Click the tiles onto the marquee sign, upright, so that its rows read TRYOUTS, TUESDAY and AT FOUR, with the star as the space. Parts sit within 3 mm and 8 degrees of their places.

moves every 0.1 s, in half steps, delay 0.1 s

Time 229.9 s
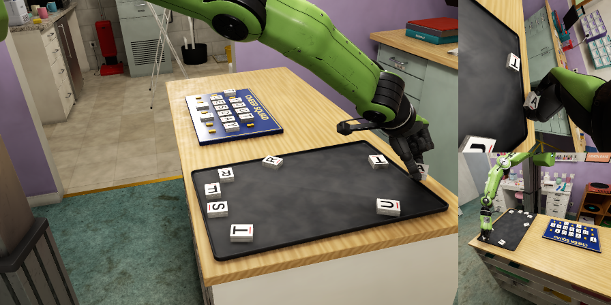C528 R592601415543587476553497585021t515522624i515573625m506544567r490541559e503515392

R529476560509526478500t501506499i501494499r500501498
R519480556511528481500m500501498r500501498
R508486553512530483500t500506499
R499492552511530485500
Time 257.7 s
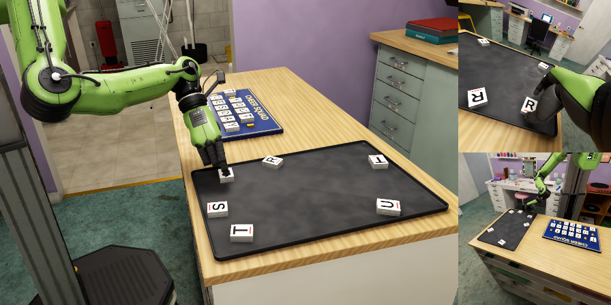C528 R490605432526597502514498401029t515516625i515578626m507544575r490541566e416549410

R500524500t500506500i500493500
R500518500503500501500t500506500i500493500
R500510500t500501500
Rt500506499i501492498m500500499
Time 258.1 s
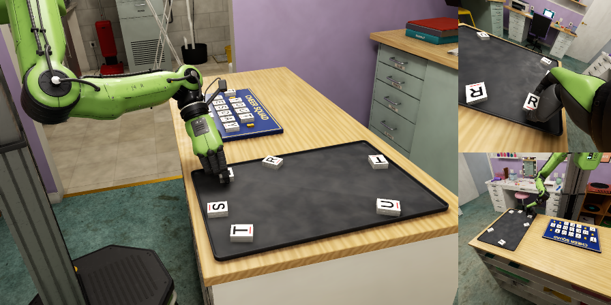C528 R490610432526597504514501401023t515520625i515573626m507544575r490541566e415550412

Rt501513497i502486496m500500497r500500497
Rt501519496i502482495
R500494500i502483496m500500497r500500497
R500484500497500499500t501518496m500500497r500500497
R500470500496500498500m500500497
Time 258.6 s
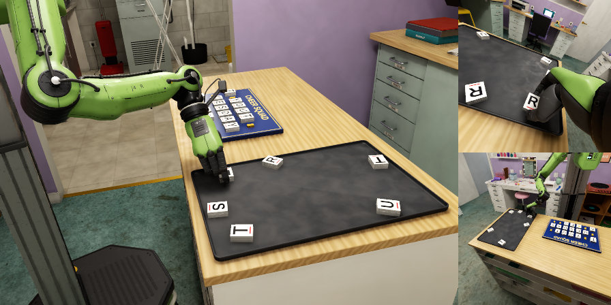C528 R490609432526597504514500401021t515521625i515571625m507544571r490541563e415550411

R502462506496498498500m500500497r500500497
R519466528500486500500
R537474552506472501500m500500497r500501497
R546478566507466500500
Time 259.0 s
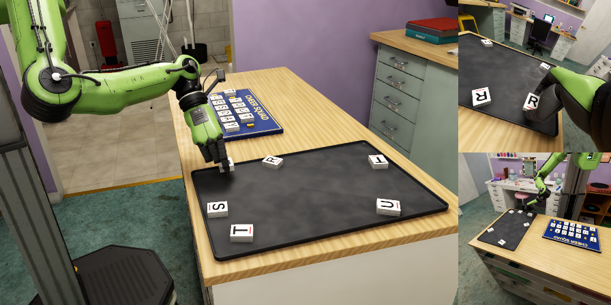C528 R491603434527596503518498402021t515522624i515571625m507544568r490541560e417549411

R543478568507466500500i503482496m500500497r500501498
R534484569506466501500
R526490569507466503500m500501498r500501498
R522496569505466504500
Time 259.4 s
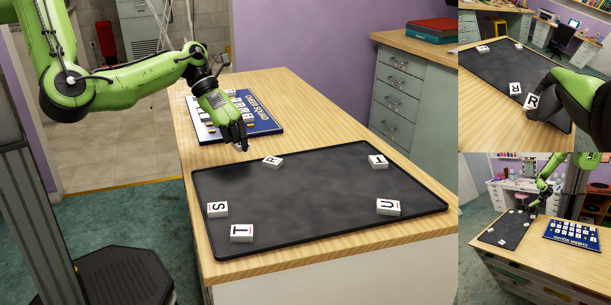C528 R500599449523596514542503409021t515522624i515571626m507544565r490542557e421553417

R518498570504464502500
R515500569504464502500
R512500569503466501500
R509502568503466501500
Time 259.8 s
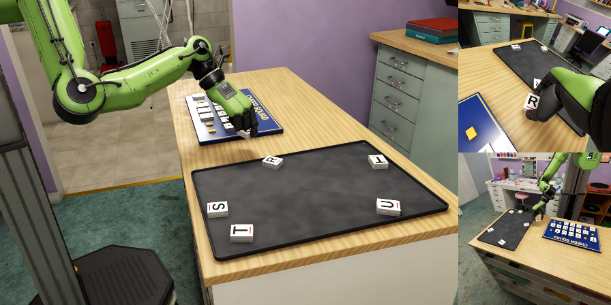C528 R504598464516596522564507424021t515522624i516571626m507545564r490543556e422558425

R509502568502466499500
R506502568500464500500
R505500566499464498500
R505500566498466497500
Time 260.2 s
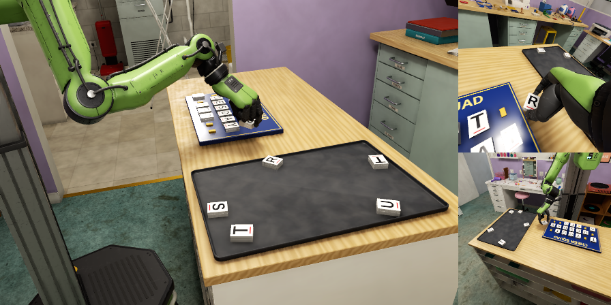C528 R506598478509596526582508443021t515522624i516571626m507545564r490543556e422562434

R503502565498466497500
R502502564498466497500
R500502562497466495500
R503498563496466493500
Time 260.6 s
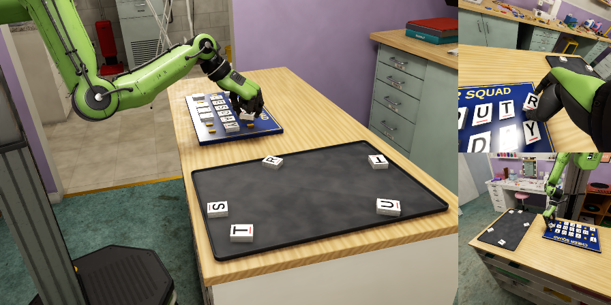C528 R506598492505596526594505466021t515522624i516571626m507545564r490543556e422566444

R503494558497468492500t503517496m500500499r500501500
R503494537498482494500
R502498513499494498500
R498500501
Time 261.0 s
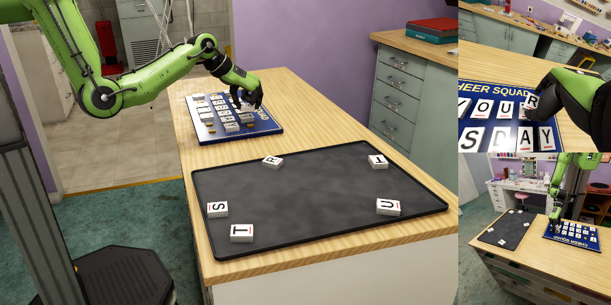C528 R507598503504597525599500486021t516521624i516571626m507545563r490543555e421568452

hold
B500500501
B500500509
B500500525
